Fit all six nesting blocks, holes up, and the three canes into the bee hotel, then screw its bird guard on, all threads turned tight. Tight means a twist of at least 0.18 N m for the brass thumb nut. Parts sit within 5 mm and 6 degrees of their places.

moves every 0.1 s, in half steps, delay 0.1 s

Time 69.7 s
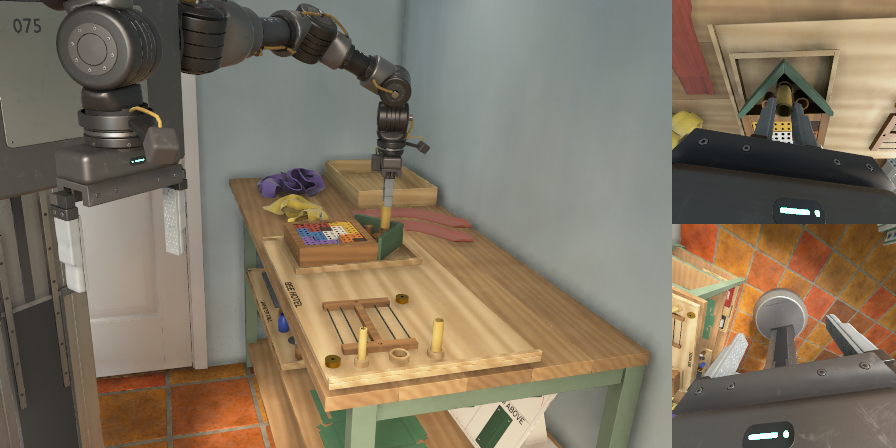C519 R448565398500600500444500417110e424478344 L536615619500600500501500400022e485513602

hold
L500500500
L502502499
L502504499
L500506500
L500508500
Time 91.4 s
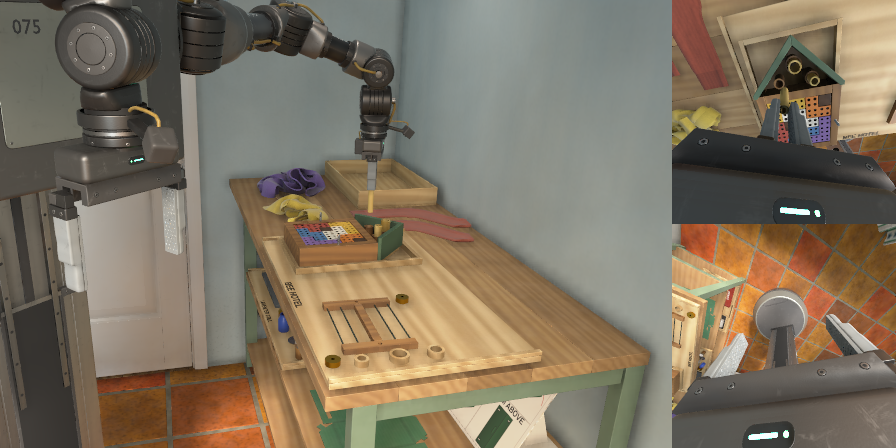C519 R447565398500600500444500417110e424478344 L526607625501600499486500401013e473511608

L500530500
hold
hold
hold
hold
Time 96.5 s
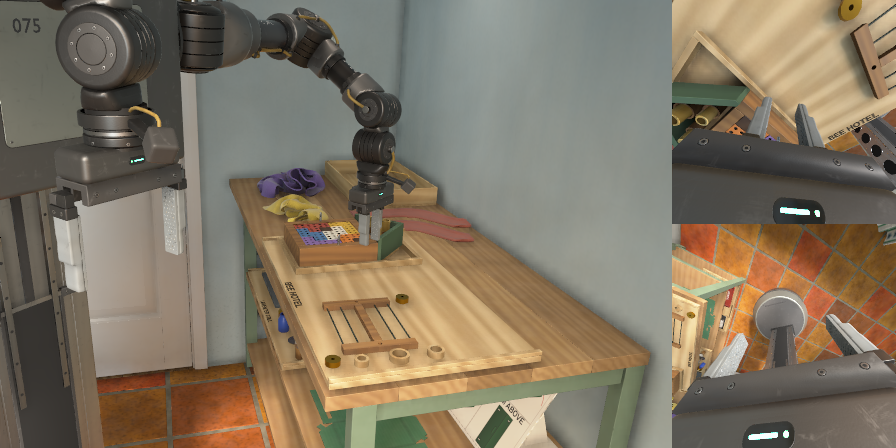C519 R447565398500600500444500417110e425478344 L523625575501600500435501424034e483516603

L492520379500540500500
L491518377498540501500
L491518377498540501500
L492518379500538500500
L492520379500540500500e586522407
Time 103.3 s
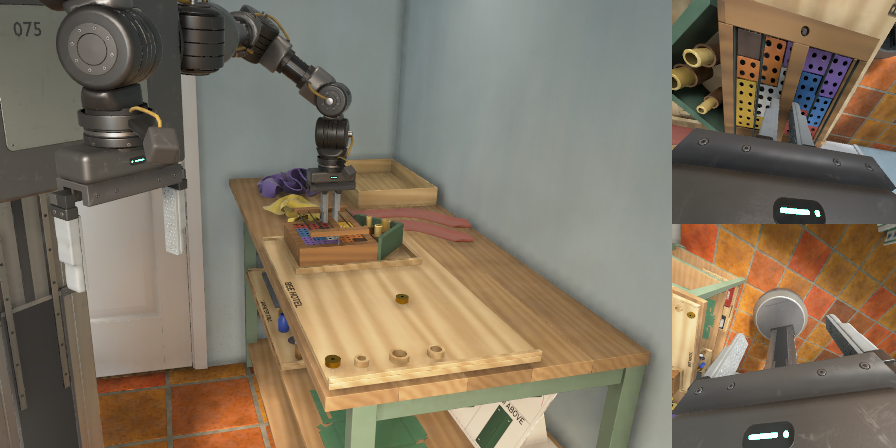C519 R448565398500600500444500417110e424478344 L500624609500600500403500474015e453515613

hold
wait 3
L499502498
L499504498500502500500
L499506498
L500508500
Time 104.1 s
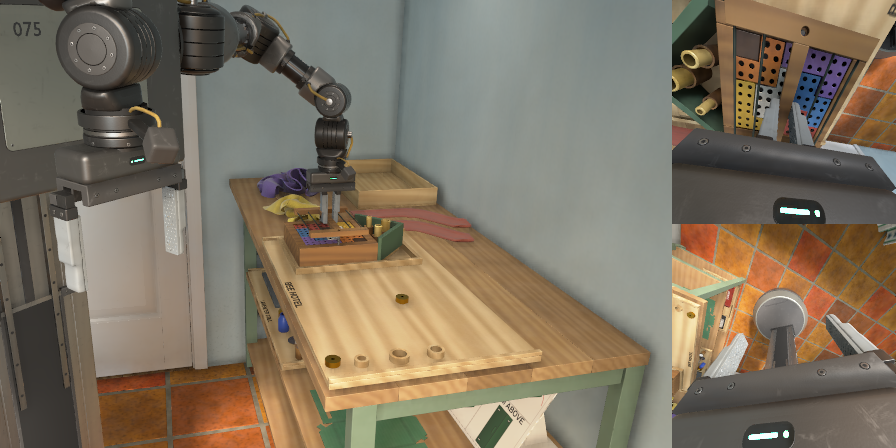C519 R448565398500600500444500417110e424478344 L500624609500600500403500475015e453515613

L500508500
L500508500
L499508498
L497510500
L498510501
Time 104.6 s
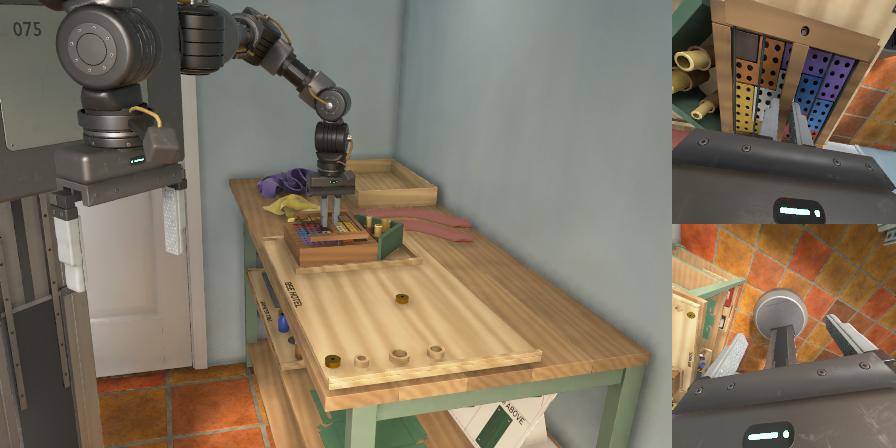C519 R448565398500600500444500417110e424478344 L500626609500600500403500475015e454516613

L500510500
L500510500
L500508500
L500508500
L499506498
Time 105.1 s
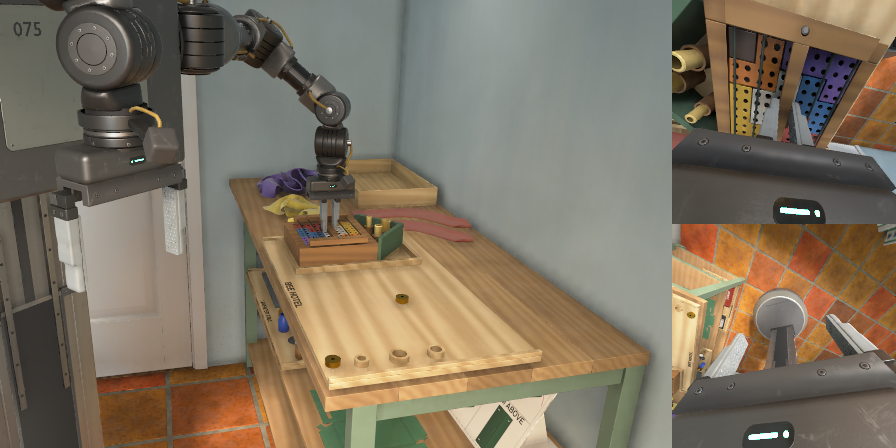C519 R448565398500600500444500417110e424478344 L500629609500600500403500475015e455517612

L499504498
hold
hold
L500500500500500500510
L500500500500500500508
hold
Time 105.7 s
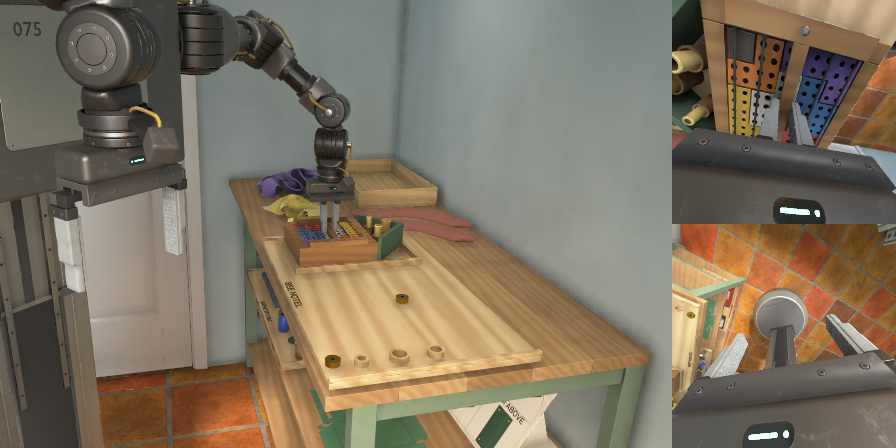C519 R448565398500600500444500417110e424478344 L500630609500600500403500475023e455518612

hold
L500496500
L500478500
L502456496
L512444480500502500500e488480502
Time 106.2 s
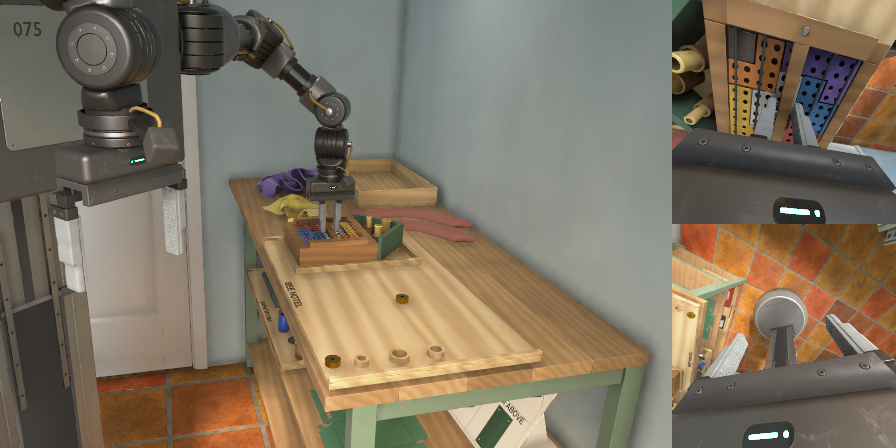C519 R448565398500600500444500417110e424478344 L500627609500600500403500475023e454516613

L524444457500506500500
L540466430500510500500
L548490408500512500525
L552506394500512500500
L548510392498512501500e584516476
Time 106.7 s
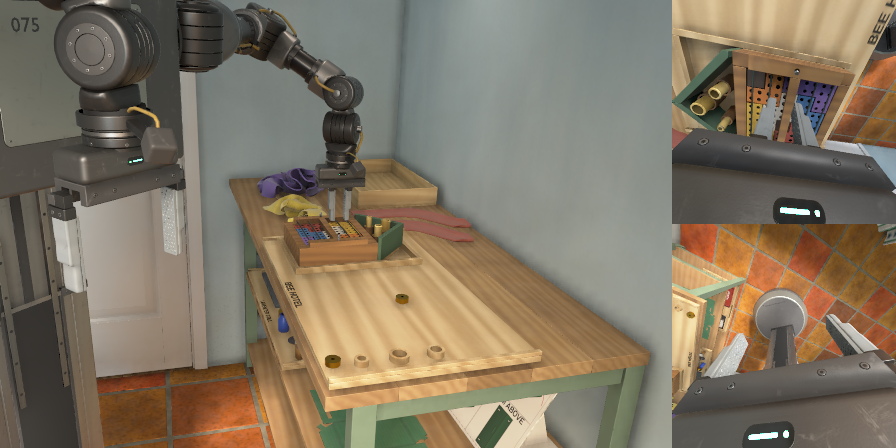C519 R447565398500600500444500417110e425478344 L507619597501600500402501480023e459514612

L541512390498514501500e588516471
L534512388500514500500e587516467
L527512386500514500500e592508460
L525512383500512500500
L519512385500512500500
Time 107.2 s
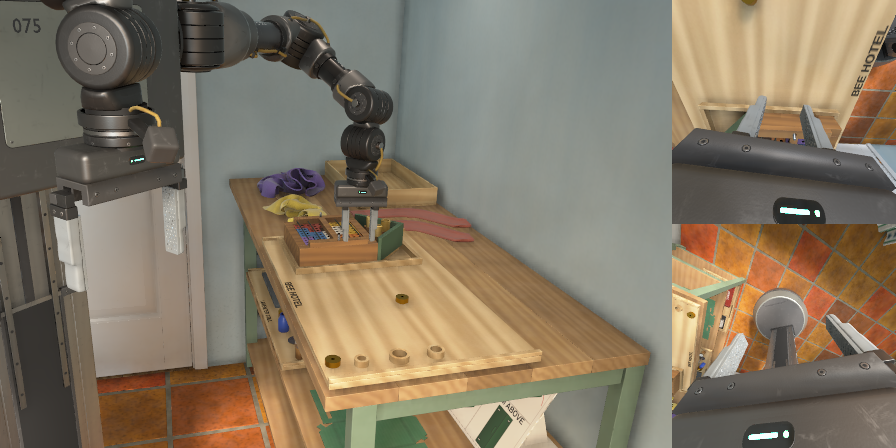C519 R447565398500600500444500417110e425478344 L517622570500600500400500491048e481517604

L512512383500514500500
L506510383500514500500
L501512382500514500500
L493512383497514500500
L489512384497514500500
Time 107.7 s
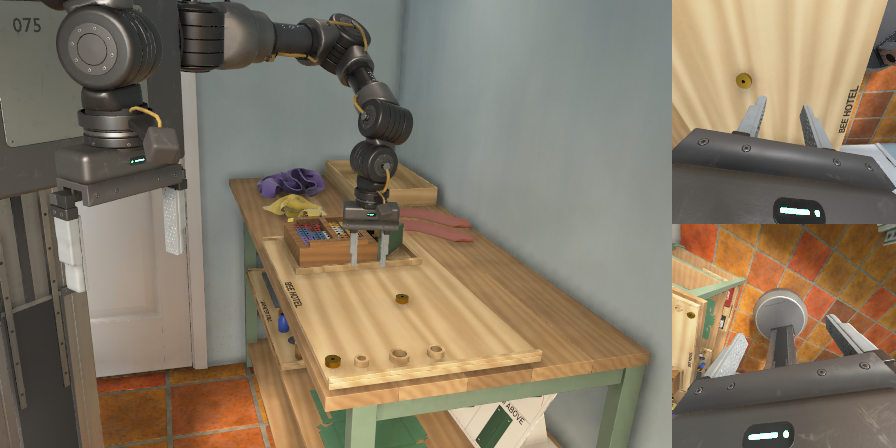C519 R448565398500600500444500417110e425478344 L520625538500600500400500504048e509519583

L483512384498514501500
L479514385500516500500
L472514385500516500500
L467514389500516500500
L461512391500516500500
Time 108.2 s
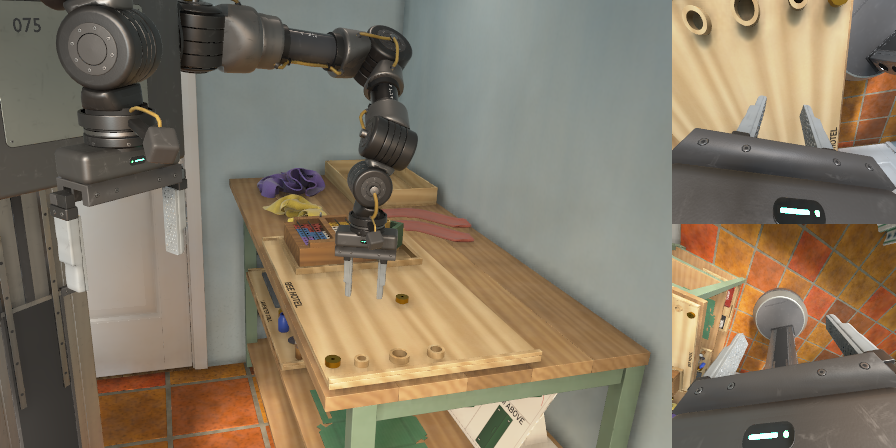C519 R448565398500600500444500417110e425478344 L516628512500600500401500515048e524523562

L456514394500516500500
L452518399500514500500
L452524412500514500500
L462530436500510500500
L475532458499508498500e501528442
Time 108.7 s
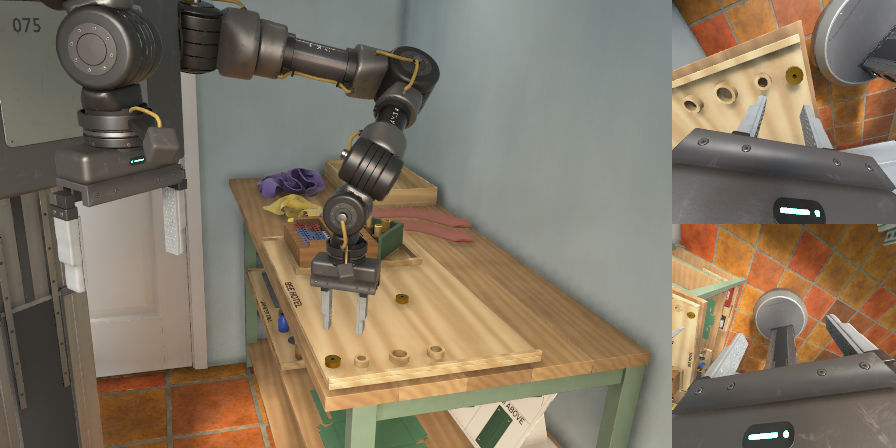C519 R448565398500600500444500417110e425478344 L506633487500600500404500528048e532532533

L487522482
L496510495498502501500
hold
hold
hold
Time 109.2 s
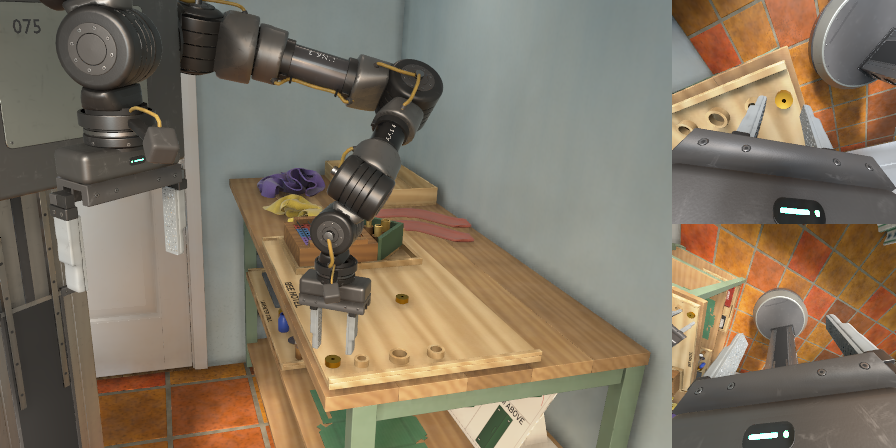C519 R448565398500600500444500417110e424478344 L502637482500600500405500531048e532536525

L499514498
L499528498
L500538500
L501536502500500500460
L501524502500500500460
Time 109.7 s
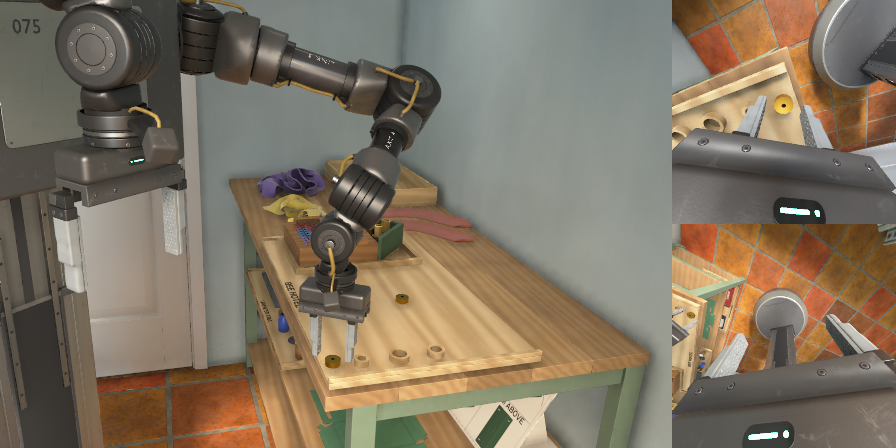C519 R447565398500600500444500417110e424478344 L502641482500600500405500531048e531539525

L500510500500500500460
L500502500499500498465
hold
hold
L500496500
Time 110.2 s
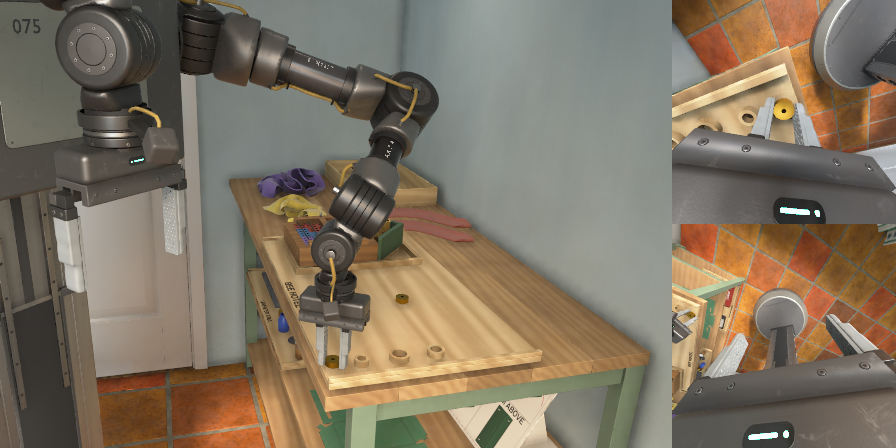C519 R447565398500600500444500417110e424478344 L502645482500600499405500531027e531541525

L501480502500498500500
L505462509500494500500
L518452534500478500500
L533456564501460502500e500456581
L543464589501446502500e490456607
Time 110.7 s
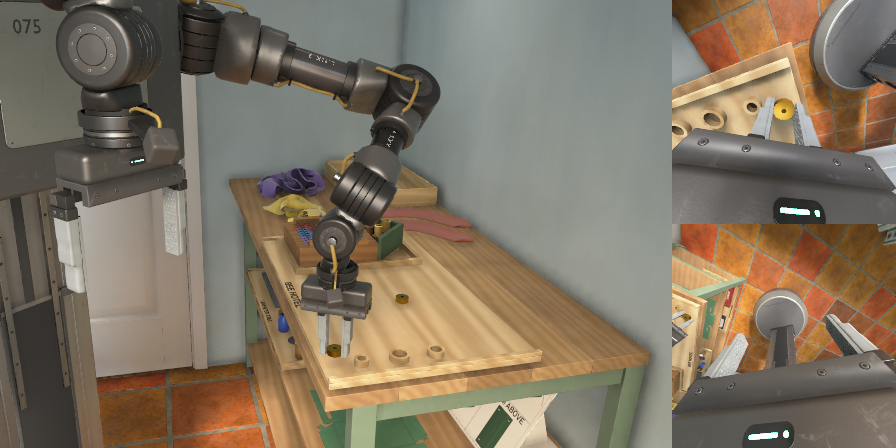C519 R448565398500600500444500417110e424478344 L504639484500600499403501526027e531537529

L544472599500440500500e479460619
L539478606500438500500e468466623
L534478607500440500500
L529480609500442500500
L524480610500442500500
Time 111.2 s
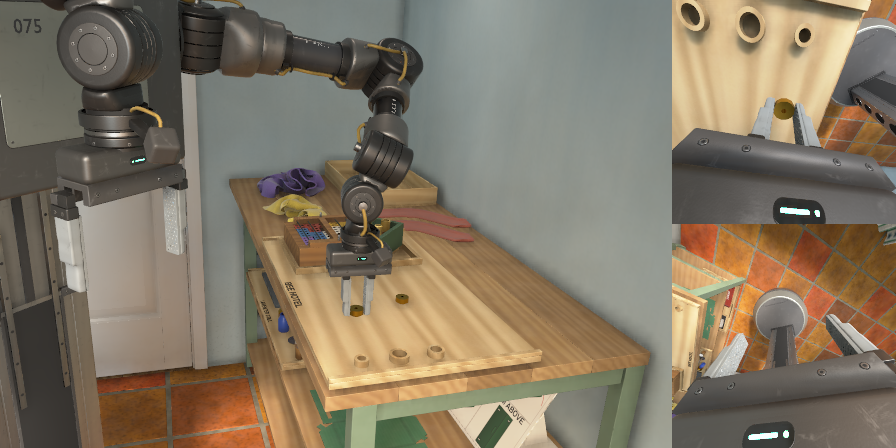C519 R448565398500600500444500417110e424478344 L513632508500600499403500477027e525527558

L518480612500442500500
L513480612500444500500
L507480611500446500500
L503482612503446500500
L496482610501446502500
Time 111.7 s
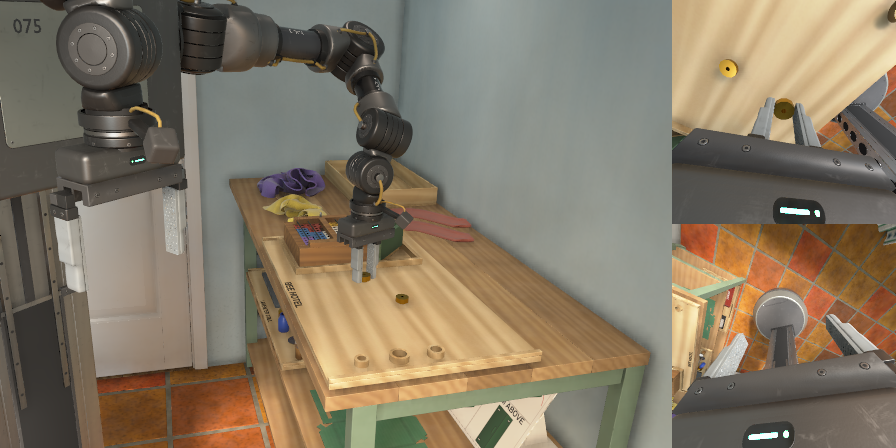C519 R448565398500600500444500417110e424478344 L518627536500600499425499434027e508521585

L490482613500444500500
L484480612500444500500
Re501500502 L479480612500446500500e404482560
L473482611500446500500e400484555
L469486607500448500500e402488545
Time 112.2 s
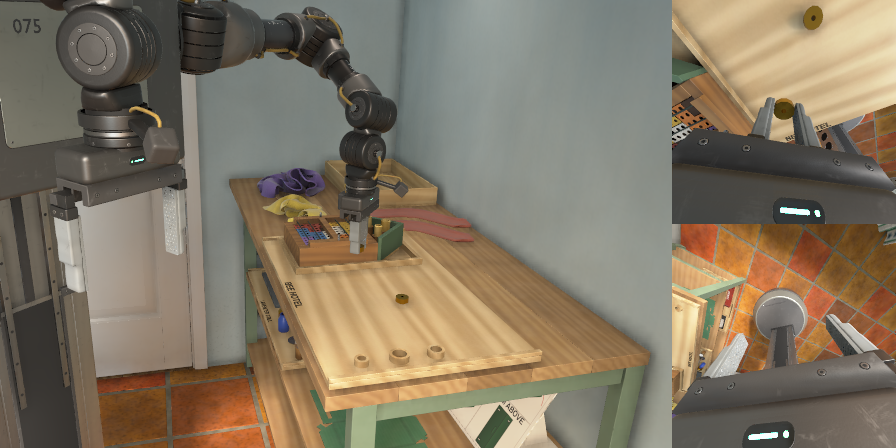C519 R448565398500600500444500417110e424478344 L515622563500600499463499407027e486515602

L466490599503452500500
L467496588503456500500
L473510564500466500500
L482518541500478500500
L491516521
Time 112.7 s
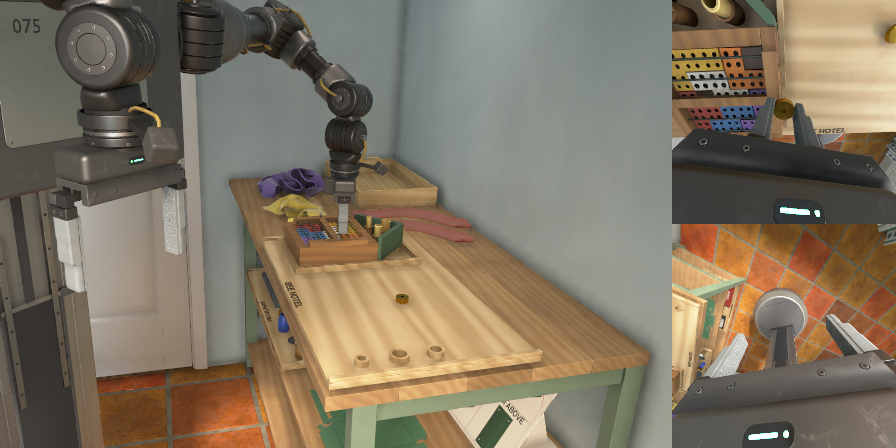C519 R447565398500600500444500417110e424478344 L507621587500600499504499400027e466512610

hold
hold
hold
L499498498500498500500
L499502498
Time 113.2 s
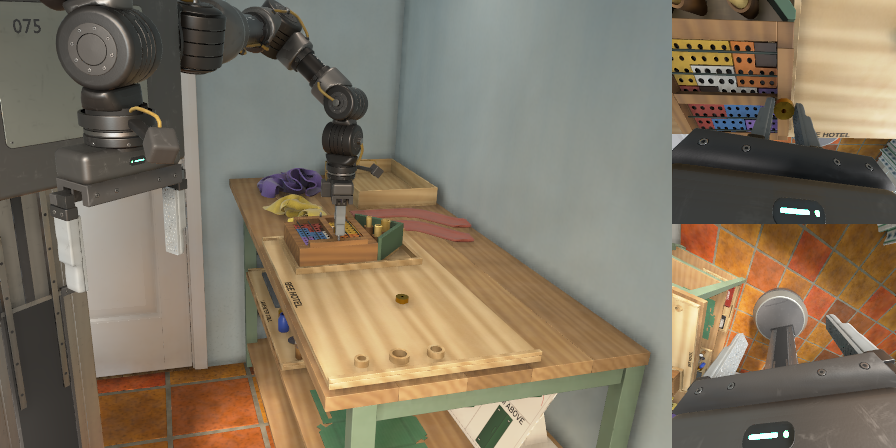C519 R448565398500600500444500417110e424478344 L506623589500600500506500400027e465512610

L500504500
L500506500
L500506500
L499508498
L499508498
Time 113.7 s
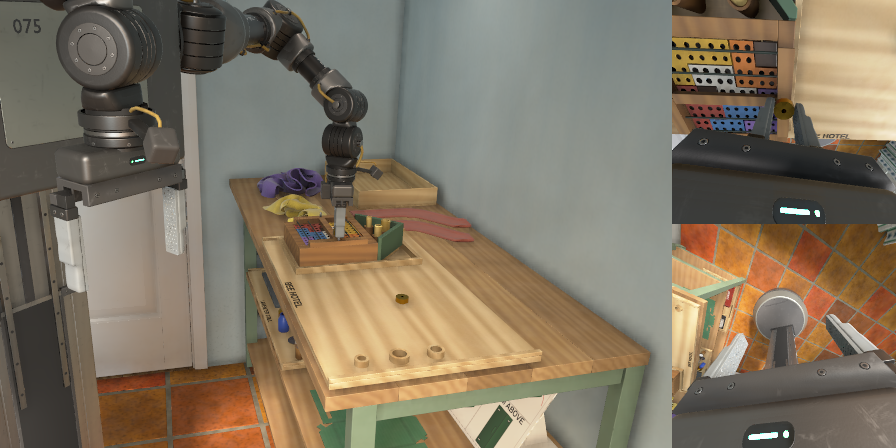C519 R448565398500600500444500417110e424478344 L506624589500600500507500400027e466512610

L500508500
L500508500
hold
L500500500 B500500500
hold
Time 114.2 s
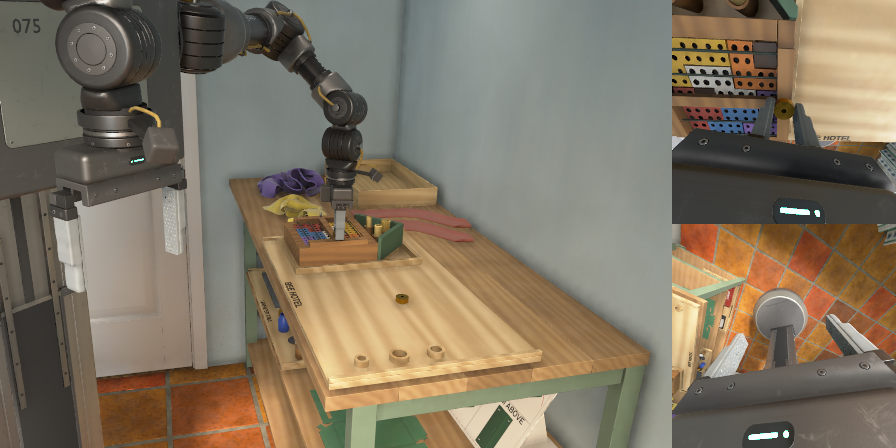C519 R447565398500600500444500417110e424478344 L506626589500600500507500400027e467513610

hold
hold
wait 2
L497500500500546500500
L497500500500590500500
L497500500500616500500e510488497
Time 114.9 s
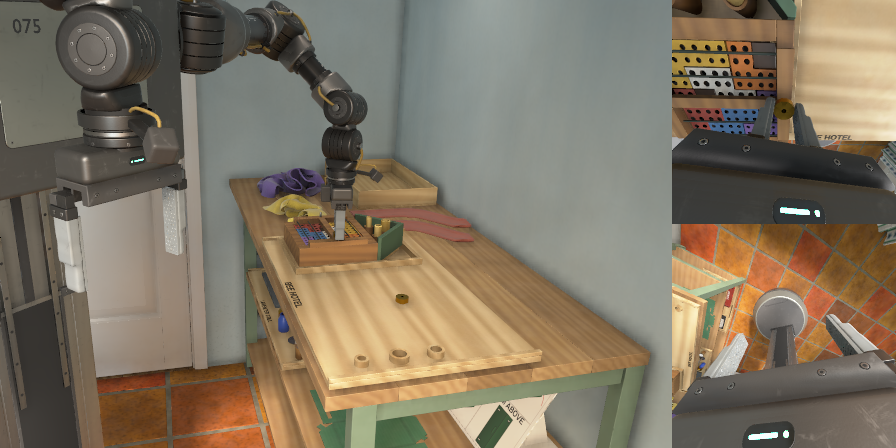C519 R448565398500600500444500417110e424478344 L506626589500600500499500400027e467512610

L497500500500616500500
L498500501500620500500
L498500501500618500500e510490497
L498500501500618500500
L498500501500618500500
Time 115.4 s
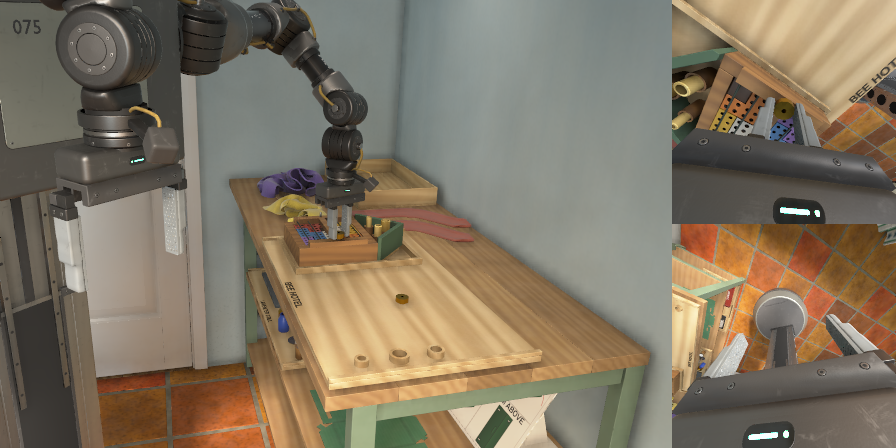C519 R448565398500600500444500417110e424478344 L506626589500600499415500447027e470509609

L498500501500618500500e506492498
L500500500499618498500
L500500500499618498500
L500500500499618498500
L500500500500618497500e507492496
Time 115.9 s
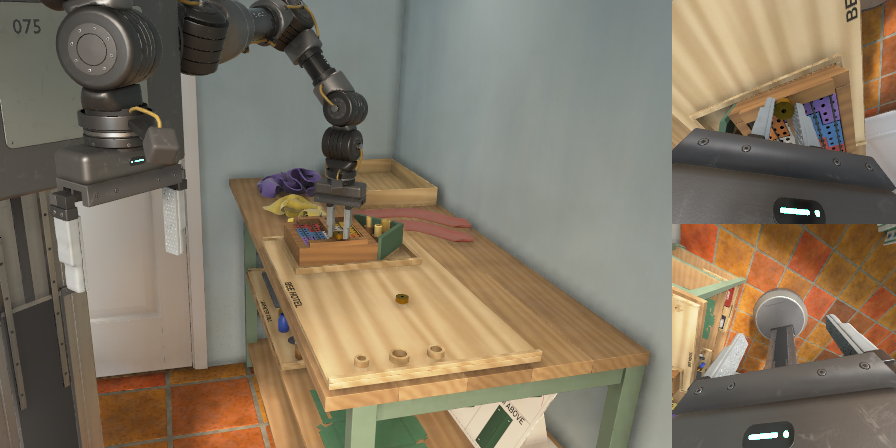C519 R448565398500600500444500417110e424478344 L506626589500600499410500543027e473507608

L500500500500618497500
L500500500499618498500
L500500500499618498500e507494496
L500500500499618498500
L500500500499618498500
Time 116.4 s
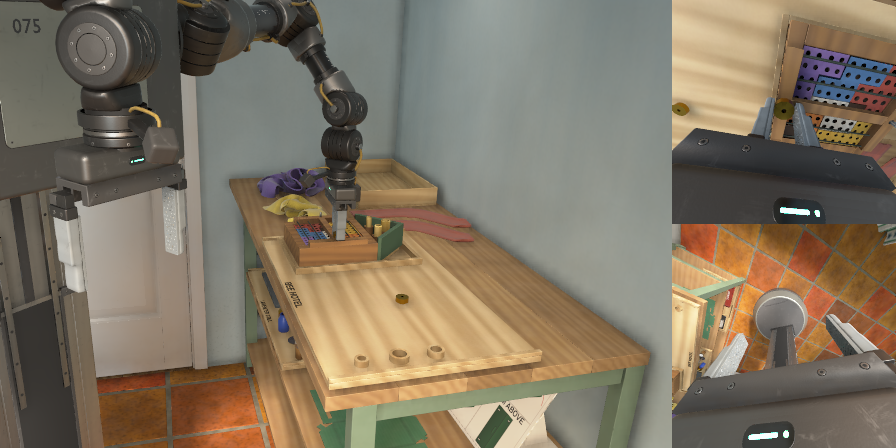C519 R448565398500600500444500417110e424478344 L506626589500600500488500599027e475505606

L500500500499618498500e503496497
L500500500499612498500
L500500500500588500500
L500500500500562500500
L500500500500546500500
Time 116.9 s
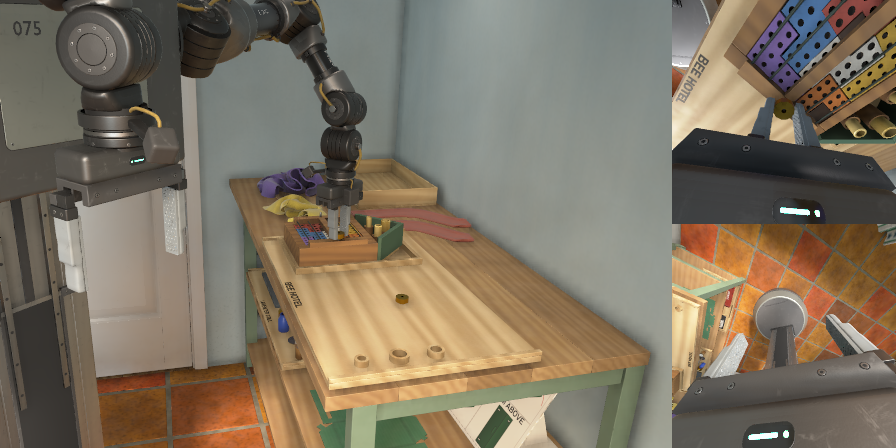C519 R448565398500600500444500417110e424478344 L506626589500600499572500569027e476503606

L500500500500540500500
L500500500500538500500
L500500500500544500500
L500500500500568500500e504500499
L499500498500588500510
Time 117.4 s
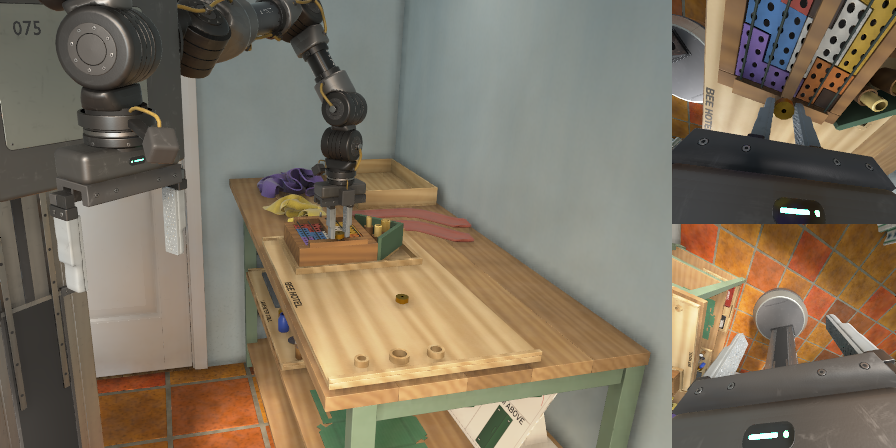C519 R448565398500600500444500417110e424478344 L506626589500600499594500533027e478502605

L499500498500570500509
hold
hold
L500500500500492500500
L500500500500454500500e493506504
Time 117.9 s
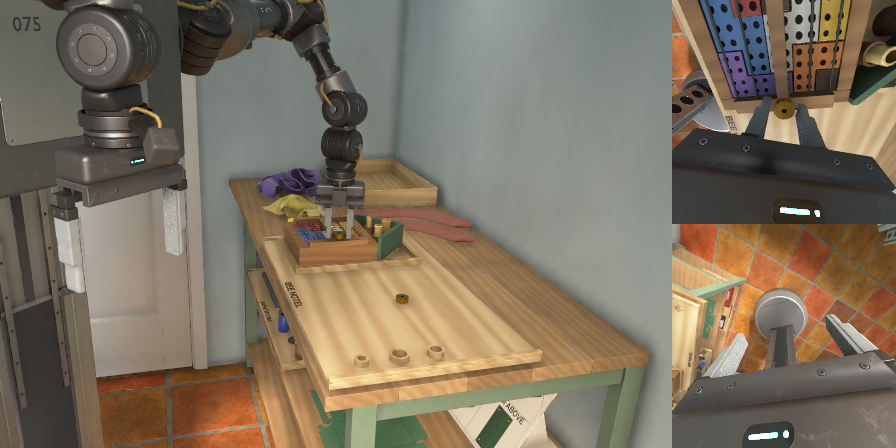C519 R448565398500600500444500417110e425478344 L506626589500600499600500495036e479502605

L500500500500410500500
L500498500500382500500
L498498501500378500500
L500500500500376500500e491508505
L500500500500376500500
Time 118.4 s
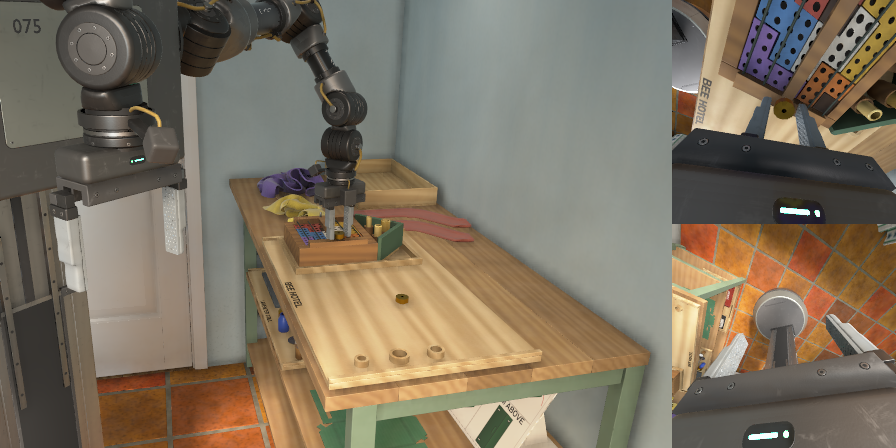C519 R448565398500600500444500417110e424478344 L506626589500600499579500561036e477503605

L500500500500378500500
L498500501501378502500e493508504
L500500500500376500500
L500498500500376500500
L500498500500378500500e487512506
